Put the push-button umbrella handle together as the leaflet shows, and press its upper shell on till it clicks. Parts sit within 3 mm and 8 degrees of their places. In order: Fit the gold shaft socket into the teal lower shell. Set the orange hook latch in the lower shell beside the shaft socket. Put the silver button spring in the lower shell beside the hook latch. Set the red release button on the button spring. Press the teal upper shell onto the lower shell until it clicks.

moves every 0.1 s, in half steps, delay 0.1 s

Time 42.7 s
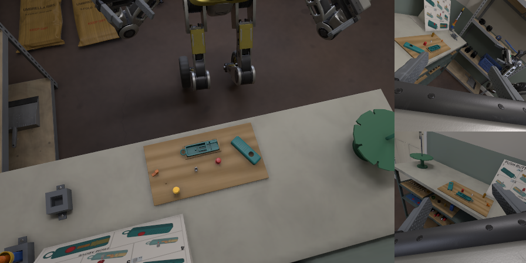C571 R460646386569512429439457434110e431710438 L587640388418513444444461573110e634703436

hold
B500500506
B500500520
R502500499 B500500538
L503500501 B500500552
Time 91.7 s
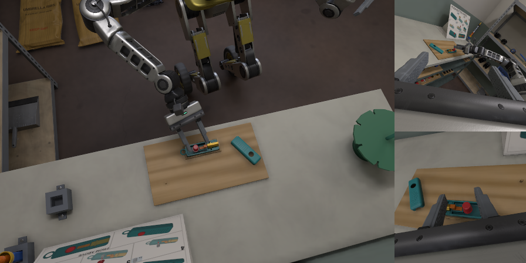C571 R506695309545552427414501448059e429650395 L607640405435513426427461557110e641703463

R596508503510484509500
R606514501511482511500
R604520501512482508500
R595524501510484509500
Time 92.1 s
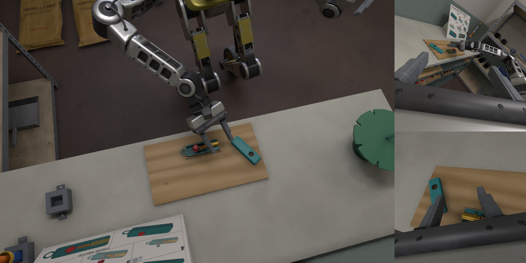C571 R526695309549560437421500439059e442644384 L607640405435513426427461557110e641703463

R582524501507486508500e574484464
R557520503506488504500
R532512500503494503500
R513508499501498502500
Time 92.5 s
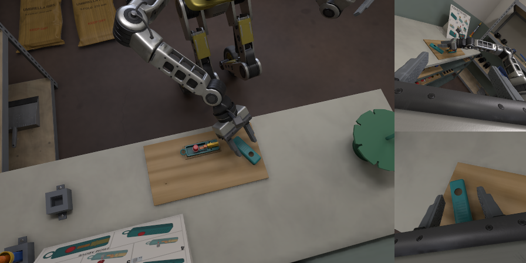C571 R544700309552566447428500430059e457641376 L607640405435513426427461557110e641703463

hold
hold
hold
R500510500500500500491
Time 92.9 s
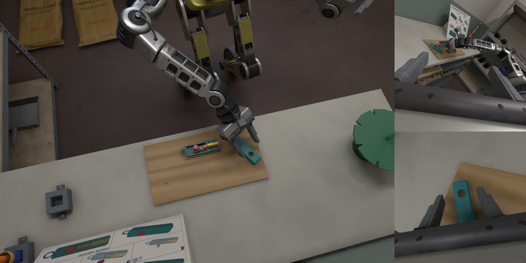C571 R546701309552567447429500430059e459641375 L607640405435513426427461557110e640703463

R498520501
R498528501
R500532500
R500528500
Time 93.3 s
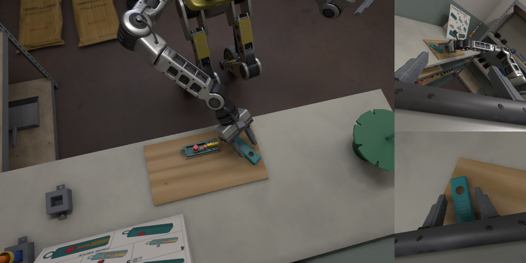C571 R546705309552567447429500430050e459643375 L607640405435513426427461557110e640703463

R500516500
R500506500
R500502500
hold
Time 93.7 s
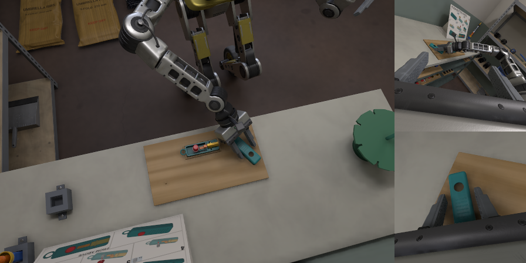C571 R546709309552567447429500430050e460645374 L607640405435513426427461557110e640703463

R500500500500500500460
R500500500500500500460
R500500500500500500460
R500500500500500500490
R500500500500500500490
R500500500500500500490
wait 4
R497494499500502500500
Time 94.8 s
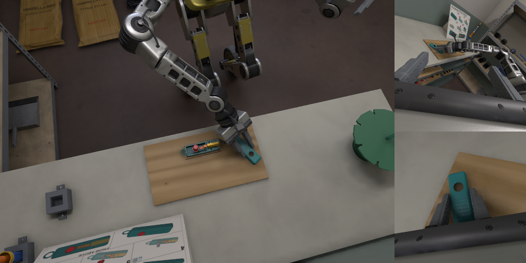C571 R546709309552567447429500430034e460645374 L607640405435513426427461557110e640703463

R496486500500504500500
R492482501500512500500
R487482501500522500500
R481486501500530500500
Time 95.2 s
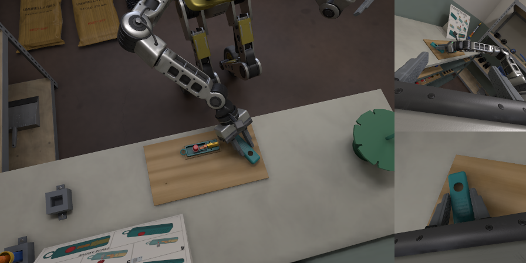C571 R544706309549567444424500435034e459645374 L607640405435513426427461557110e640703463

R478490500500534500500e500498500
R477492501500536500500e506498498
R477490501500538500500e509498496
R477492501500538500500e516494496
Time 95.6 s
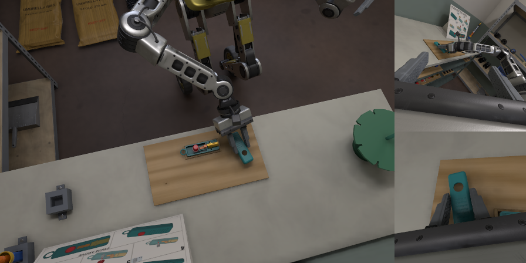C571 R539703309532567433410500457034e459645375 L607640405435513426427461557110e640703463

R477492501500536500500
R477492501500536500500
R477492501500536500500
R477496503500536500500
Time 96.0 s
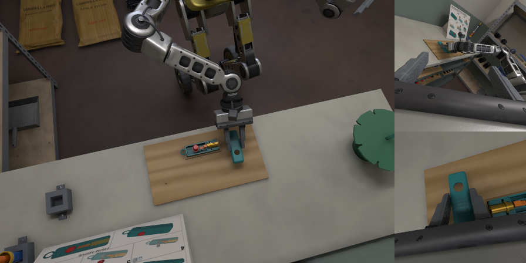C571 R534701310512567427401500484034e462644374 L607640405435513426427461557110e641703463

R477496501500538500500
R477494501501538502500
R475494501501536502500
R475494501500536500500
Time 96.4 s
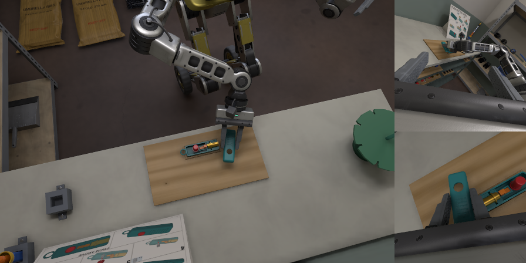C571 R529700310491567426401500512034e467643372 L607640405435513426427461557110e641703463

R477494501500536500500e528492495
R477496503500536500500
R477496501500536500500
R477496501500536500500
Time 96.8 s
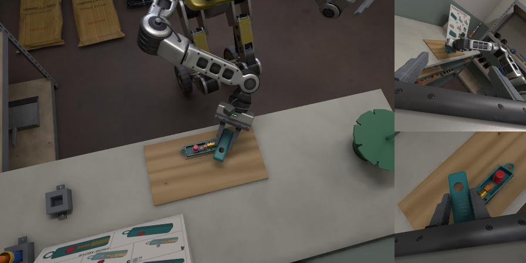C571 R523699310471567432408500539034e473643371 L607640405435513426427461557110e640703463

R477496501500536500500
R477496501500536500500
R477498501500536500500
R477498503500536500500
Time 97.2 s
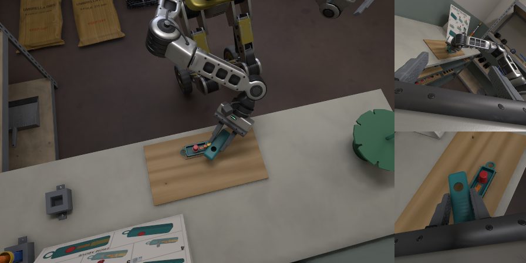C571 R518698310453567442422500563034e479644370 L607640405435513426427461557110e640703463

R477498501500536500500
R477498501500536500500
R477498501501536502500
R475498501501536502500
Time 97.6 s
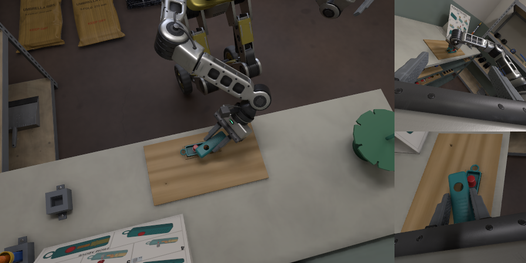C571 R513698311439567458443500582034e484646369 L607640405435513426427461557110e640703463

R477498503500536500500
R479500502498534501500
R481502501498532501500
R485508500500524500500
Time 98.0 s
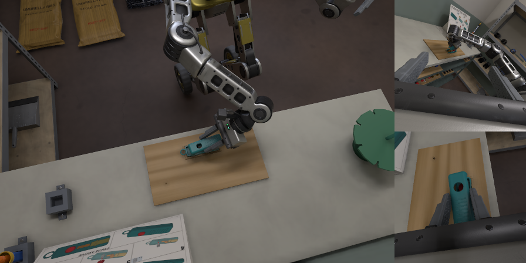C571 R508698311430567475467500594034e491648369 L607640405435513426427461557110e640703463

R489512500500514500500
R496512500500506500500
R498510501
hold
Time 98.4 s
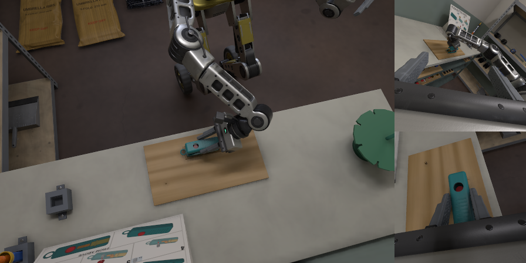C571 R506700311428567483477500597034e494651369 L607640405435513426427461557110e640703463

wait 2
R500502500
R500506500
R500510500
R499512498
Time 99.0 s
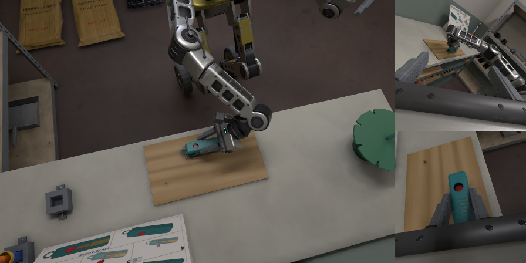C571 R506701311428567483476500597034e494651369 L607640405435513426427461557110e640703463

R500512500
R500510500
R500508500
R500506500
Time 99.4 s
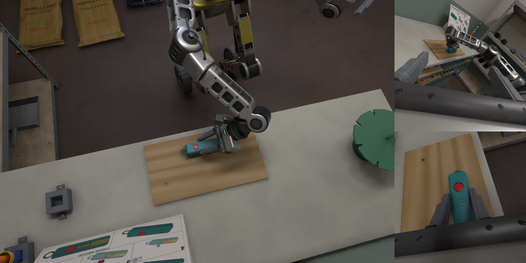C571 R506703311428567482476500597034e494653369 L607640405435513426427461557110e640703463

hold
hold
hold
R502502499
R500506500
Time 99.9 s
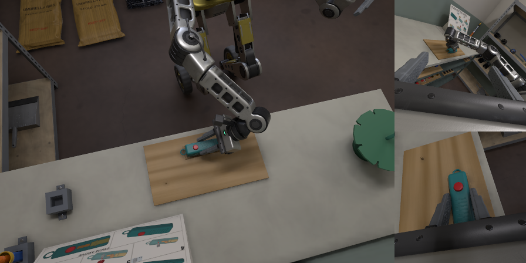C571 R506704311428567483476500597034e494653369 L607640405435513426427461557110e640703463

R500512500499500498500
R500516500501500497500
R500524500503500497500
R500532500502500495500
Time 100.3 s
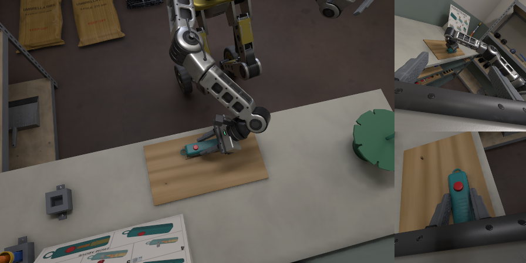C571 R506705311428567482477500597034e494654369 L607640405435513426427461557110e640703463

R500540500
R500546500503500492500
R500548500
R500550500
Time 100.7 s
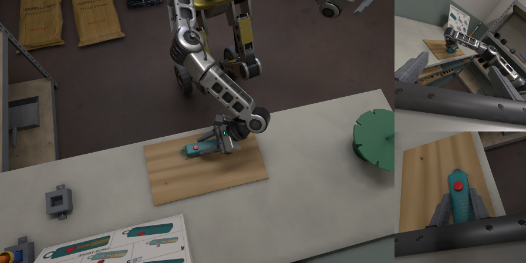C571 R506705311428567482477501597034e495654369 L607640405435513426427462557110e640703463

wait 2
R500546500
R500538500504498494500
R500528500503498497500
R500516500501500497500
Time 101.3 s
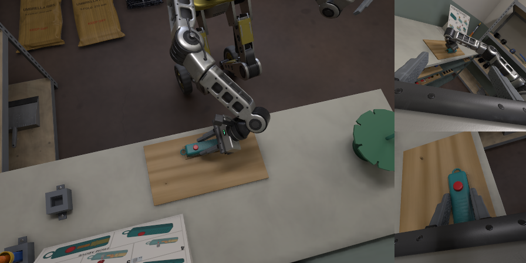C571 R506705311428567482477502597034e494654369 L607640405435513426427462557110e640703463

R500506500
R500498500500500500500
R500494500
R500492500
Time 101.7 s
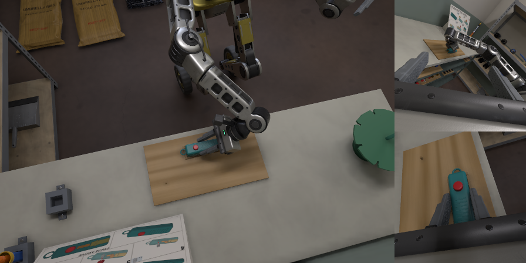C571 R506705311428567482477502597034e494654369 L607640405435513426427461557110e641703463

hold
hold
hold
R500502500
R500504500
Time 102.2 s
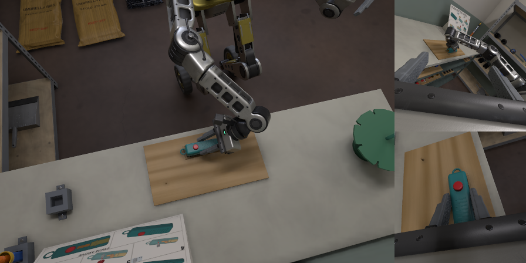C571 R506704311428567482477502597034e494653369 L607640405435513426427461557110e641703463

R500506500
R500504500500500500521
R500502500
hold
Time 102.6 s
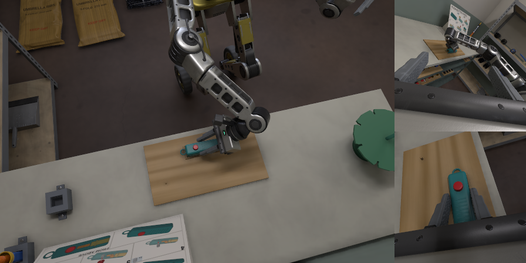C571 R506705311428567482477502597052e494653369 L607640405435513426427461557110e641703463

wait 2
R500494500
R502486499
R505472502
R510460504
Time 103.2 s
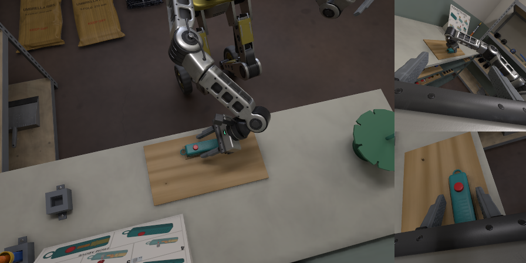C571 R506703311428567482477502597055e494653369 L607640405435513426427461557110e641703463

R519448505
R528442506e525464507
R532440509e532458509
R529444508e530468510
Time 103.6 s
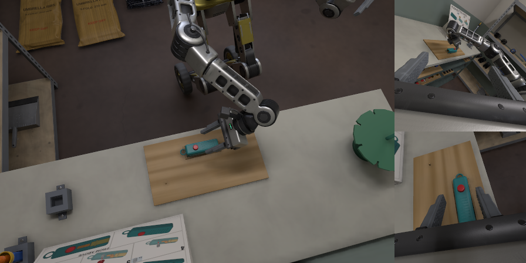C571 R510693312428567482477502597055e497647370 L607640405435513426427461557110e640703463

R524458506e525482507
R517474504e517488506
R507486501
hold
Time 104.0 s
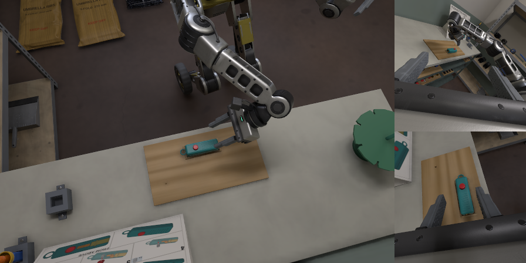C571 R515683313428567482477502597055e502641372 L607640405435513426427461557110e640703463

hold
R500502500
hold
hold
R500502500
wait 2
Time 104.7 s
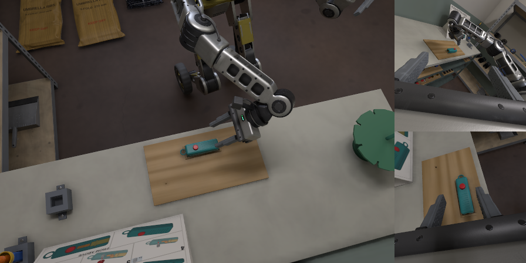C571 R516683313428567482477502597055e502641372 L607640405435513426427461557110e640703463

hold
hold
hold
hold
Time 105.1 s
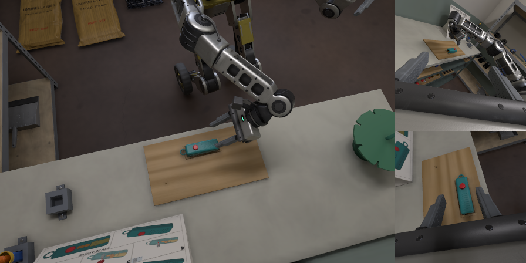C571 R516683313428567482477502597055e502641372 L607640405435513426427461557110e640703463

hold
hold
hold
hold
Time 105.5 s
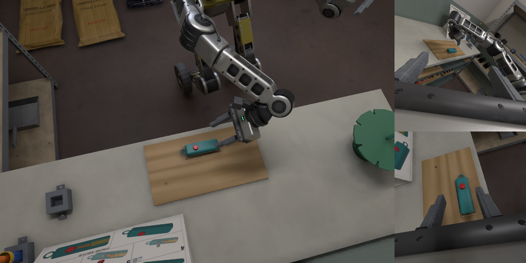C571 R516683313428567482477502597055e502641372 L607640405435513426427461557110e640703463

done
